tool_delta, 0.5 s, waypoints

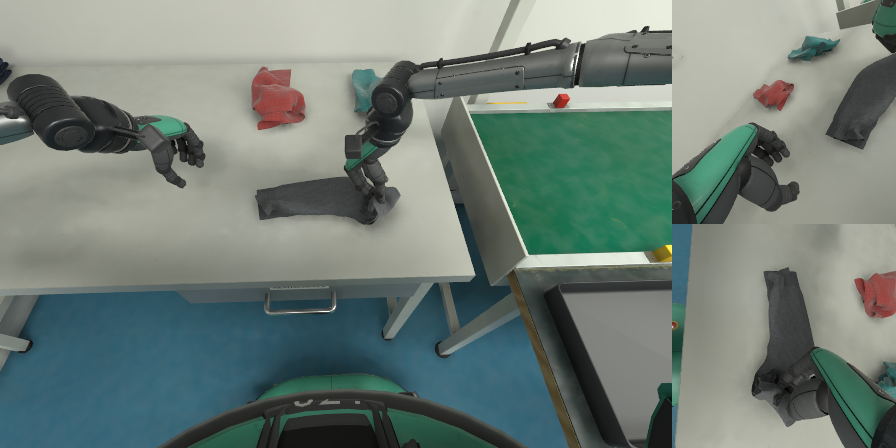R 82 473 366, 40 87 -29, -70 50 51, 0, tips 15 38 125, 20 54 126, 4 53 125, -13 47 122, -28 49 109. L -266 412 377, 0 100 0, -29 0 -96, 36, tips 15 -21 124, 21 -72 125, 4 -73 125, -12 -73 122, -28 -75 109. Base. Head -3 52. Camera 1307, 0 84 54, 100 -1 0

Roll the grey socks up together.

R499525503528497497499t504534482i500480491m501490495r500500500l500501500 L500500500500500500501t500501500i500500500m500501500r500500500l500501500 B500500500 E500500
